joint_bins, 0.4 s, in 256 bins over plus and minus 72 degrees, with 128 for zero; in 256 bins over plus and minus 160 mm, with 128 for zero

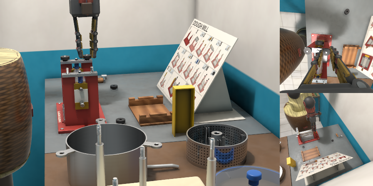R joints -9 -9 39 118 0 32 98, 396 58 201, 0 0 -100, 100 1 0, 27. Torso joints 262. Camera 126 -1412 523, 28 91 -30, 95 -30 -1

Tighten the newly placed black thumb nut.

128 129 128 127 127 129 183 33 128
